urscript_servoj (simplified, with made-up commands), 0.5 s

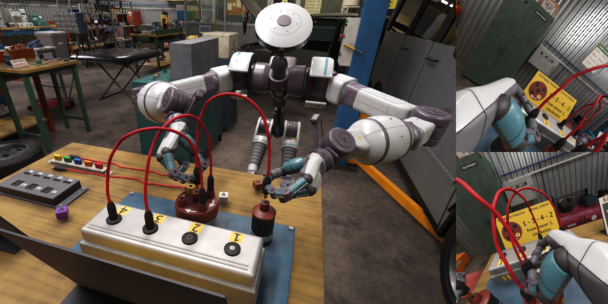R joints 116 45 -70 97 56 -52 96, 934 -94 159, 27 70 -66, 93 -37 -2, 1, tips 26 43 133, 30 74 136, 9 55 79. L joints 118 50 -83 100 30 -26 133, 935 81 172, 38 -87 -32, -92 -38 -5, 3, tips 26 -41 134, 27 -72 135, 9 -56 77. Torso joints 280. Base. Camera 1450 140 536, -85 -25 -47, -29 96 2
right: servoj([2.0164, 0.7857, -1.2164, 1.6924, 0.9759, -0.9127, 1.6689])
right: rq_move(253)
right: set_thumb([0.026, 0.043, 0.133])
right: set_index([0.030, 0.074, 0.136])
right: set_middle([0.009, 0.055, 0.079])
left: servoj([2.0648, 0.8657, -1.4475, 1.7508, 0.5296, -0.4585, 2.3289])
left: rq_move(248)
left: set_thumb([0.026, -0.041, 0.134])
left: set_index([0.027, -0.072, 0.135])
left: set_middle([0.009, -0.056, 0.077])
set_torso([0.280])
set_base([0.000, 0.000, 0.0000])

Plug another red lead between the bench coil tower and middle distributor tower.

right: servoj([2.0373, 0.7881, -1.2421, 1.6814, 1.0197, -0.9348, 1.6506])
right: rq_move(255)
right: set_thumb([0.027, 0.061, 0.124])
right: set_index([0.030, 0.056, 0.125])
left: servoj([2.0281, 0.8643, -1.4193, 1.7520, 0.4720, -0.4520, 2.3429])
left: rq_move(255)
left: set_thumb([0.027, -0.049, 0.130])
left: set_index([0.028, -0.064, 0.131])
left: set_middle([0.009, -0.056, 0.078])
set_torso([0.279])
set_base([0.000, 0.000, 0.0001])
